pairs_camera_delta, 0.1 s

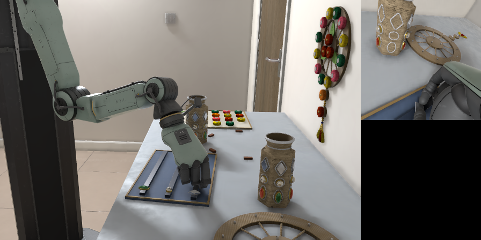R 42 167 886, 11 89 45, 41 37 -83, 3, tips 22 40 129, 25 70 131, 8 53 76, -14 50 68. Camera 431, 1 -96 -29

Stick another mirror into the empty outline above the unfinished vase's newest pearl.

position x=+1 y=-11 z=-3 rotation rx=-1.0 ry=-3.1 rz=+1.5 grip=-3 thumb thumb_x=+1 thumb_y=+7 thumb_z=-3 index index_x=+1 index_y=-5 index_z=-3 middle middle_x=+0 middle_y=+0 middle_z=+0 ring ring_x=+0 ring_y=+2 ring_z=-1
